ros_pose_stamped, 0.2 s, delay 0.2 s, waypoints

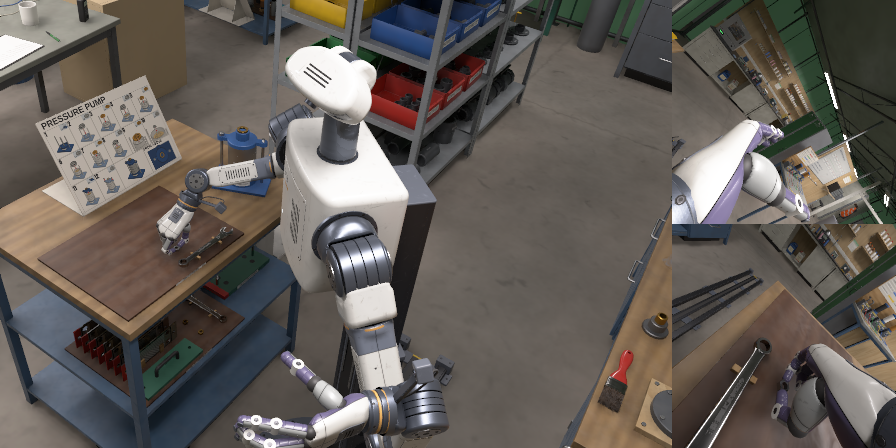R 331 -465 9, 5 -7 -100, 79 62 0, 4, tips 18 32 106, 18 60 108, 6 43 65, -10 41 57, -21 41 53. L 291 477 592, 74 -65 16, -66 -75 3, 96, tips 15 12 123, 21 -106 124, 4 -106 125, -13 -107 122, -28 -104 102. Base. Camera 437 986 1324, -29 -72 -63, -95 29 11
right_pose: {position: {x: 0.3306, y: -0.4648, z: 0.0093}, orientation: {x: 0.436, y: 0.899, z: -0.019, w: 0.038}}
right_gripper: {position: 0.0044}
right_thumb: {thumb_x: 0.0180, thumb_y: 0.0323, thumb_z: 0.1062}
right_index: {index_x: 0.0184, index_y: 0.0602, index_z: 0.1081}
right_middle: {middle_x: 0.0064, middle_y: 0.0433, middle_z: 0.0650}
right_ring: {ring_x: -0.0095, ring_y: 0.0406, ring_z: 0.0574}
right_little: {little_x: -0.0215, little_y: 0.0405, little_z: 0.0527}
left_pose: {position: {x: 0.2914, y: 0.4769, z: 0.5921}, orientation: {x: 0.611, y: -0.221, z: 0.708, w: 0.277}}
left_gripper: {position: 0.0960}
left_thumb: {thumb_x: 0.0150, thumb_y: 0.0120, thumb_z: 0.1231}
left_index: {index_x: 0.0211, index_y: -0.1056, index_z: 0.1242}
left_middle: {middle_x: 0.0040, middle_y: -0.1062, middle_z: 0.1253}
left_ring: {ring_x: -0.0126, ring_y: -0.1069, ring_z: 0.1215}
left_little: {little_x: -0.0282, little_y: -0.1044, little_z: 0.1022}
base: {forward: 0.0000, left: 0.0000, turn_left: 0.000}

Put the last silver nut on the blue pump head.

right_pose: {position: {x: 0.3316, y: -0.4647, z: 0.0444}, orientation: {x: 0.436, y: 0.899, z: -0.020, w: 0.038}}
right_gripper: {position: 0.0000}
right_thumb: {thumb_x: 0.0178, thumb_y: 0.0345, thumb_z: 0.1040}
right_index: {index_x: 0.0194, index_y: 0.0552, index_z: 0.1051}
right_middle: {middle_x: 0.0064, middle_y: 0.0438, middle_z: 0.0640}
right_ring: {ring_x: -0.0096, ring_y: 0.0404, ring_z: 0.0577}
right_little: {little_x: -0.0213, little_y: 0.0410, little_z: 0.0517}
left_pose: {position: {x: 0.2913, y: 0.4765, z: 0.5922}, orientation: {x: 0.611, y: -0.221, z: 0.708, w: 0.277}}
base: {forward: 0.0000, left: 0.0001, turn_left: 0.000}
